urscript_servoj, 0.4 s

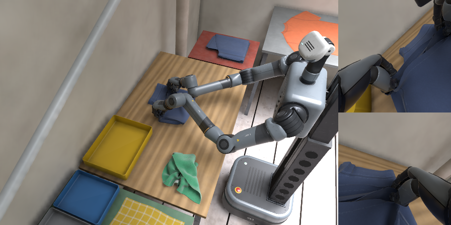R joints 50 11 -45 59 -5 -72 86, 752 -80 30, 24 0 -97, 82 -53 21, 8, tips 17 36 123, 25 60 124, 6 62 125, -14 63 122. L joints 42 22 -32 74 20 -63 31, 732 132 34, 7 0 -100, -99 12 -7, 0, tips 17 -38 123, 24 -55 124, 6 -54 125, -13 -48 121. Torso joints 610. Base. Camera 263 1069 1234, 26 -60 -75, -92 -40 0
servoj([0.8644, 0.1984, -0.7848, 1.0275, -0.0868, -1.2523, 1.4976]) # right
rq_move(233) # right
set_thumb([0.017, 0.036, 0.123]) # right
set_index([0.025, 0.060, 0.124]) # right
set_middle([0.006, 0.062, 0.125]) # right
set_ring([-0.014, 0.063, 0.122]) # right
servoj([0.7291, 0.3774, -0.5554, 1.2925, 0.3450, -1.0995, 0.5371]) # left
rq_move(255) # left
set_thumb([0.017, -0.038, 0.123]) # left
set_index([0.024, -0.055, 0.124]) # left
set_middle([0.006, -0.054, 0.125]) # left
set_ring([-0.013, -0.048, 0.121]) # left
set_torso([0.610])
set_base([0.000, 0.000, 0.0000])

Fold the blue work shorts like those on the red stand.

servoj([0.8795, 0.1983, -0.7809, 0.9985, -0.0783, -1.2340, 1.4922]) # right
rq_move(182) # right
set_thumb([0.017, 0.023, 0.124]) # right
set_index([0.025, 0.068, 0.125]) # right
set_middle([0.006, 0.069, 0.125]) # right
set_ring([-0.014, 0.068, 0.121]) # right
set_thumb([0.022, -0.075, 0.103]) # left
set_index([0.022, -0.034, 0.114]) # left
set_middle([0.006, -0.040, 0.118]) # left
set_base([0.000, 0.000, -0.0001])
